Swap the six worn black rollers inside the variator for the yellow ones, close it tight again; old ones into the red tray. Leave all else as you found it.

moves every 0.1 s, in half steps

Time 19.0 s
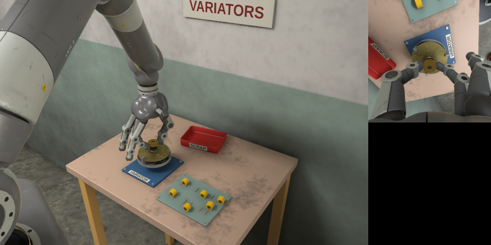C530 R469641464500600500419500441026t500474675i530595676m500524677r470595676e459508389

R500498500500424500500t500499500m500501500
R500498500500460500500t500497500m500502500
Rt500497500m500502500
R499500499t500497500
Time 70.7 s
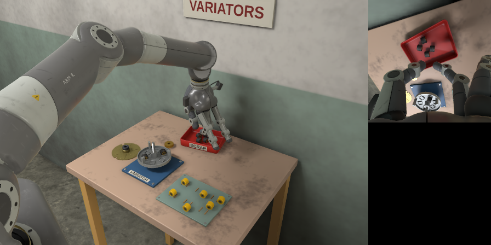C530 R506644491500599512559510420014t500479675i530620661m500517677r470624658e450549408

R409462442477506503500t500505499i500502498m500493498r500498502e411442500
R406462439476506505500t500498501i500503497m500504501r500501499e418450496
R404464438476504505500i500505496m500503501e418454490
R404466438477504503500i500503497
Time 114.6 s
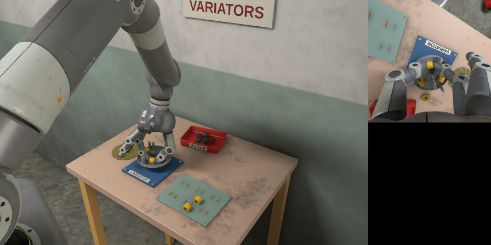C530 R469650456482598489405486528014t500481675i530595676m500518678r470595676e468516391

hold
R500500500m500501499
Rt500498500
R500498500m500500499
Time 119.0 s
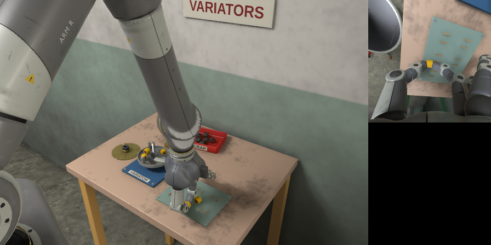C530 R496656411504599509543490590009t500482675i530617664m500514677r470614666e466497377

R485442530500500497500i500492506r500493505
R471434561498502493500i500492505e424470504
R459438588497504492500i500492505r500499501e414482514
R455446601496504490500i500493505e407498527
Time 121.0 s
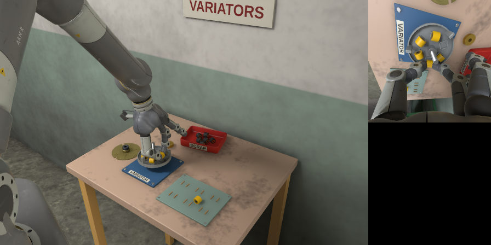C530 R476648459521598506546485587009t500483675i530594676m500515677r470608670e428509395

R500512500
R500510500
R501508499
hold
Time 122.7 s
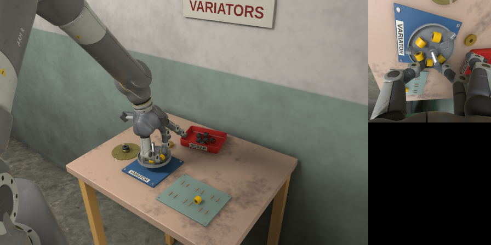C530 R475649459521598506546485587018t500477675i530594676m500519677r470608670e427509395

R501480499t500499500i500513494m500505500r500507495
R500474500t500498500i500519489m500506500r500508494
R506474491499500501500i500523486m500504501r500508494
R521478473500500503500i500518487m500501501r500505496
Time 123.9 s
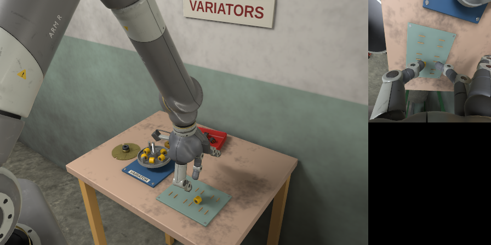C530 R501648423507599509547489588025t500475675i530621660m500524678r470620661e462495377

R525508463
Ri500503497
R500500497
hold
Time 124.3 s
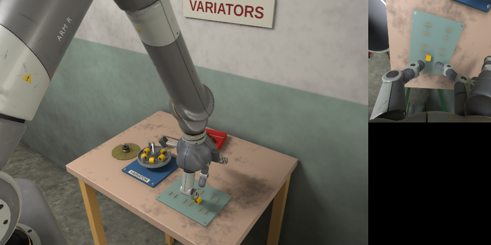C530 R504649418505599510547489588025t500475675i530625657m500524678r470621661e467495374

hold
R500516500499502501500
R500530500
R501530501
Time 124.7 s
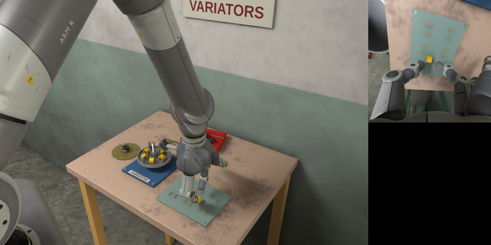C530 R504653418505600509548490587025t500475675i530625656m500524678r470621661e468497376

R501524501
R500520500
R500518500t500503501m500495500r500504496
R500512500t500504501
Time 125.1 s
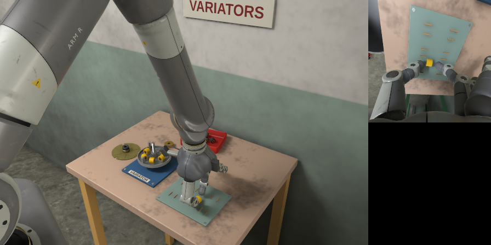C530 R504657418505600509548490587024t500476675i530625656m500523678r470621661e470501378

Rm500494500
Rt500505500m500494500
Rt500506500m500494500
Rt500506500m500494500
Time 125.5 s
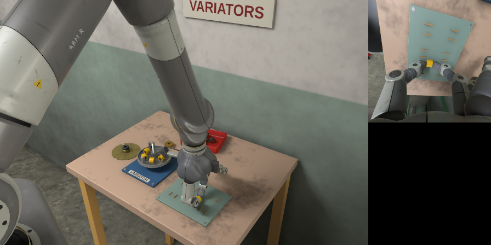C530 R504658418505600509548490587013t500480676i530625656m500517679r470620661e471501378

Rt500504498i500499501m500493497r500504496
Rt500511495i500493506m500481491r500501499
Rt500518491m500471484r500497502
R500496500t500520490i500493506m500470484r500494504
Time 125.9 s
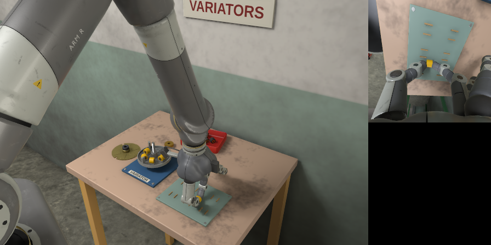C530 R504658418505600509548490587009t500482676i530620661m500514678r470617663e471501378

R499476499t500521490i500492506m500469484r500494505
R496452504500494500500i500492506r500497502
R482430527500470500500t500520491i500492506r500499501e471462478
R468420553500442500500i500492505e471462475
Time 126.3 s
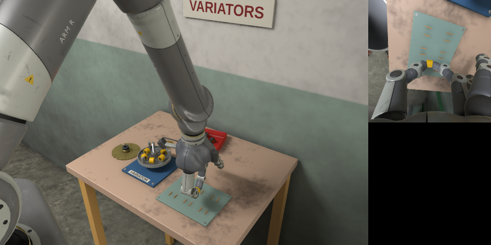C530 R503648420504599510539490592008t500483675i530612667m500514678r470610669e467495374

R456432574500418500500i500492505r500497502e486476480
R449450584500406500500i500492505r500498501e503494491
R448458591504400499500i500492504e511504497
R446460593507400498500r500498501e516510501
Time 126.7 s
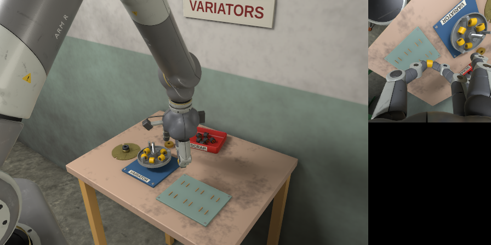C530 R492636438498599511471489595008t500483675i530603673m500514678r470607671e466492372

R446460590507400498500r500496502e520514505
R445460589510400498500i500496502r500495503e521518510
R446464590514402497500
R446474587514404497500i500496502r500496502
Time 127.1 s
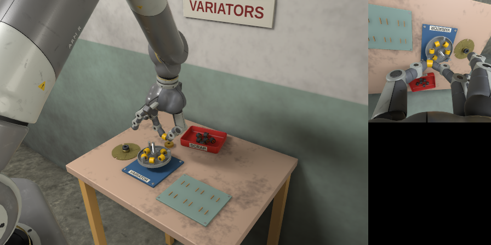C530 R479627459490599514413485547008t500483675i530597675m500514678r470603673e470496374

R453512577513416496500
R464558563511432497500
R478584537508460500500r500497501
R493588510
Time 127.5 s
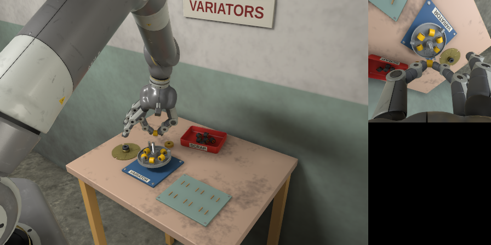C530 R471636472485598514401485497008t500483675i530595676m500514678r470600674e475510383

R500566497503500500500
R500542497r500497501
R499520499
hold
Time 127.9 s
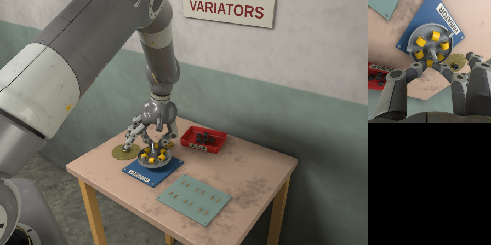C530 R471647472485598515401485496008t500483675i530595676m500514678r470596676e477516386

hold
R501498499
hold
hold
R501498499
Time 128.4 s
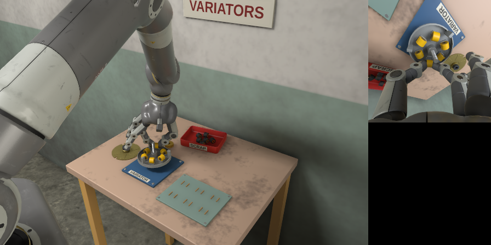C530 R471647472485598515401485497008t500483675i530595676m500514678r470595676e477516386

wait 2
R500500500
hold
R500504500
R499508501
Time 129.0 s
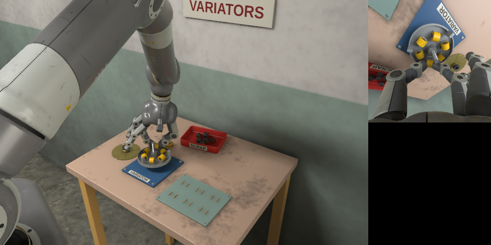C530 R471647472485598515401485497008t500483675i530595676m500514678r470595676e477516386

R499512501
R499512499
R499512499
R500510500
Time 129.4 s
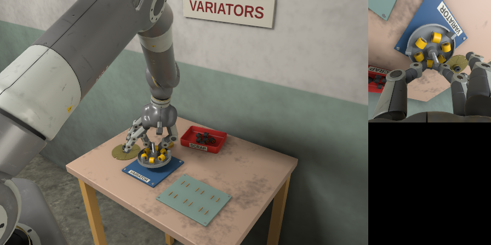C530 R471650472485598515401485497008t500483675i530595676m500514678r470595676e477517387

hold
hold
Rt500515494m500476489
Rt500505498m500492497
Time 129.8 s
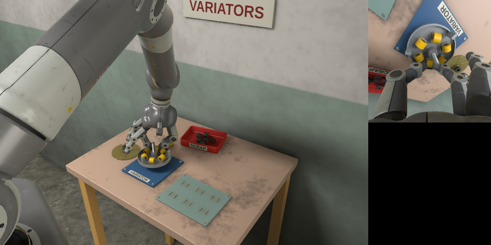C530 R471650472485598515401485497009t500483675i530595676m500515678r470595676e477518387

Rt500499500m500501500
Rt500498500m500502500
Rt500497500m500502500
Rt500497500
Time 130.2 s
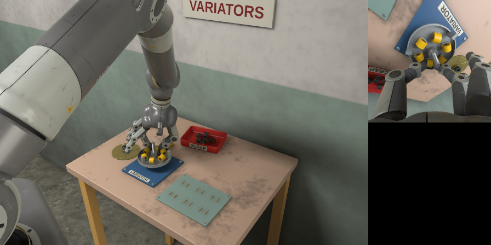C530 R471650472485598515401485497014t500481675i530595676m500517678r470595676e477518387

Rm500501500
Rt500497500
hold
Rm500502499
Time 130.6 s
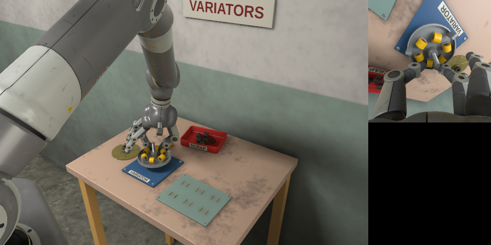C530 R471650472485598515401485497015t500479675i530595676m500517678r470595676e477518387

R500498500t500496500m500504499
R500494500m500504500
R500490500
R500486500m500502501
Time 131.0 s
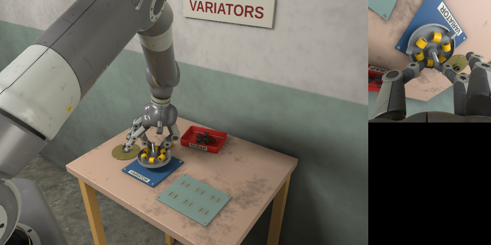C530 R471648472485598515401485496022t500475675i530595676m500520677r470595676e477517387

R500482500i500509496m500505501r500508496
R499478499t500500501i500517491r500519490
R497470497499502499500t500496500i500521487m500507500r500520488
R487458496491508492500t500491501i500519487m500508500r500516489
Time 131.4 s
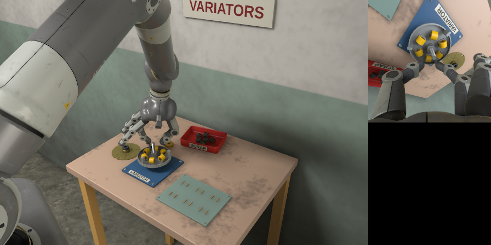C530 R471643472486598514401486498029t500474676i530612667m500526678r470613667e476514385

R477448495481516485500r500511492
R472444495477518481500i500509493r500510492
R476450493478518482500t500497500
R489470495487512490500i500503497
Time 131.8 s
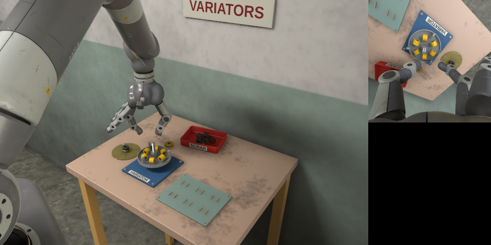C530 R465632470499600501401499512041t500467676i530623659m500531678r470623658e461507388

R497490497496504496500
Rr500501499
Ri500504496
hold
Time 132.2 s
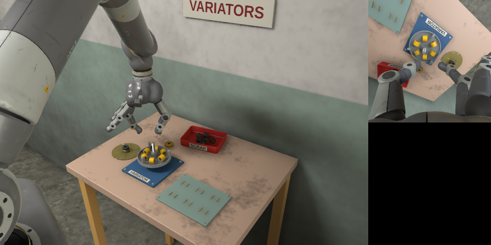C530 R465631470500600500401500513042t500466676i530621660m500531678r470624657e459506388

hold
hold
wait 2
R482514510
R462530525
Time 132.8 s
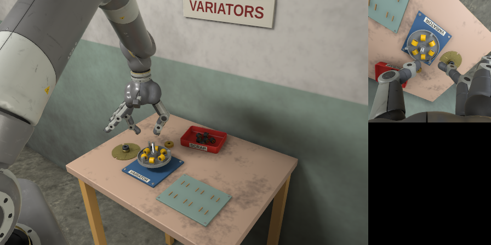C530 R463633471500600500401500513042t500466676i530622660m500531678r470624657e459508389

R441546538
R429554545
R424558547
R427556546
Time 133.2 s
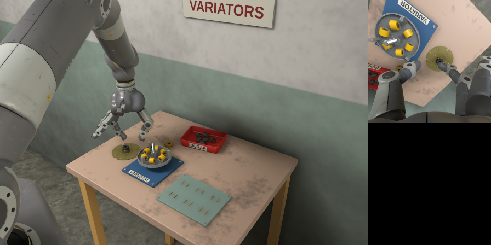C530 R448645481500600499401500513042t500466676i530622660m500531678r470624657e452519399

R441546538
R461530526
R480514512
hold
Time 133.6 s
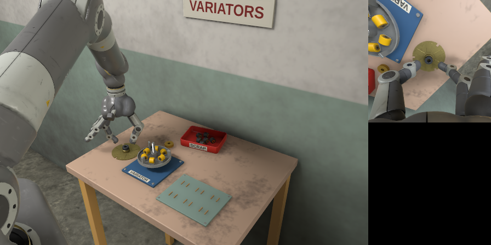C530 R440651486500600500401500513042t500466676i530622660m500531678r470624657e446528404

hold
hold
R501516501
R503532503
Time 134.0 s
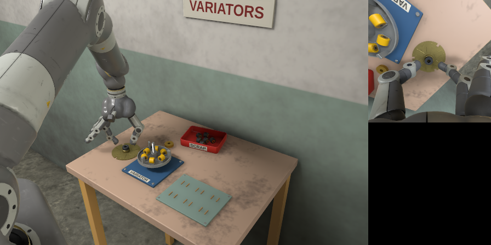C530 R440654486500600500401500513042t500466676i530622660m500531678r470624657e446529404

R501534501
R501524501501498501500
R500518497
R500516500t500504500i500503497m500496500
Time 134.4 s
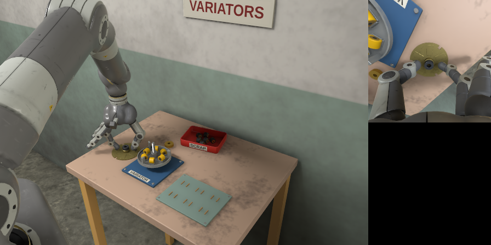C530 R440659486500600500401500512042t500466676i530622660m500531678r470624657e447533405

R500510500t500511500m500489500
R500504500t500506499i500502498m500491498r500498502
Rt500514496i500499501m500479493r500493506
Rt500520491i500496503m500468485
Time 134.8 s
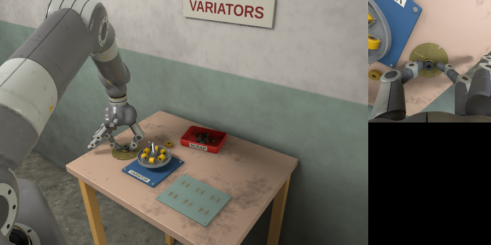C530 R440660487500600500401500512031t500472676i530620661m500526678r470621660e446534406

Rt500522491i500493506m500466484r500492506
Ri500492506r500492506
Ri500492506r500492506
Ri500492505r500492505
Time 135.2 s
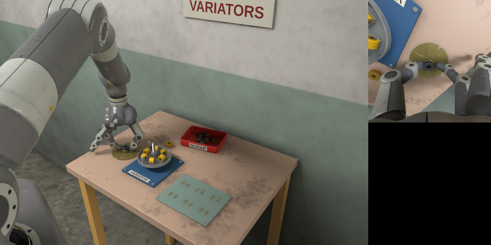C530 R440660487500600500401500512031t500472675i530611668m500526678r470612667e447534406

Ri500494504r500492505
Ri500495503r500492505
Ri500495503r500492505
Rr500492504
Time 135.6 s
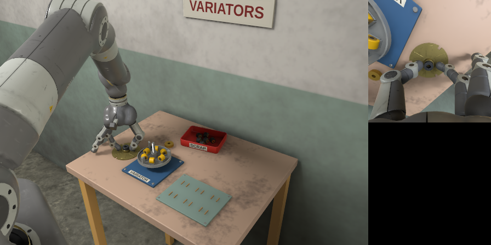C530 R440660487500600500401500512031t500472675i530604672m500526678r470602673e447534406

R500500500
R500488500i500497501r500496502
R501468499t500520492i500497501m500469486r500495502
R501440499t500521492i500497501m500468485
